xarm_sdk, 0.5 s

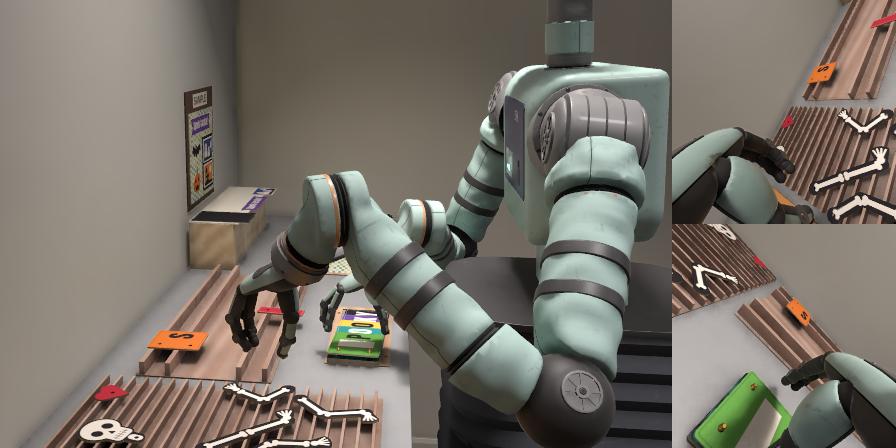R 317 -31 49, 1 0 -100, 100 -5 1, 81, tips 13 -10 103, 17 83 106, 3 88 105. L 403 304 159, 0 0 -100, -91 42 0, 32, tips 13 -17 104, 20 -62 105, 6 -62 105. Base. Camera 260 1084 505, 8 -97 -25, -100 -9 2
right.set_servo_cartesian([317.1, -31.4, 49.5, 179.6, 0.0, 87.1])
right.set_gripper_position(850)
right.move_thumb(12.8, -9.5, 103.3)
right.move_index(17.4, 83.1, 105.7)
right.move_middle(3.4, 88.0, 105.0)
left.set_servo_cartesian([403.1, 303.6, 158.7, -179.8, 0.1, -115.1])
left.set_gripper_position(341)
left.move_thumb(12.9, -17.0, 104.4)
left.move_index(19.7, -61.6, 105.2)
left.move_middle(5.5, -62.2, 105.3)
base.move(0.0, 0.0, 0.0)

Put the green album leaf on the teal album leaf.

right.set_servo_cartesian([316.4, -20.7, 49.1, 179.9, 0.2, 86.6])
right.set_gripper_position(446)
right.move_thumb(12.8, 10.9, 104.6)
right.move_index(17.4, 64.7, 105.3)
right.move_middle(3.5, 65.2, 105.2)
left.set_servo_cartesian([403.0, 303.8, 158.8, -179.8, 0.1, -115.1])
left.move_thumb(12.9, -17.1, 104.5)
left.move_index(19.7, -61.6, 105.3)
left.move_middle(5.5, -62.2, 105.1)
base.move(0.0, -0.1, 0.0)
